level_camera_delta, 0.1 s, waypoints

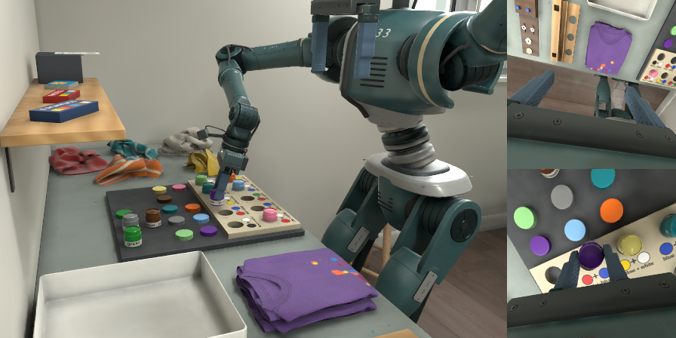R -83 410 1116, -31 95 -5, -16 0 99, 37. L 128 52 693, 0 100 0, -36 0 93, 110. Base. Camera 1213, 1 30 96, 100 -2 0

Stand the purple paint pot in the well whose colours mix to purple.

R522514490500499499495 L500501500 B500500500
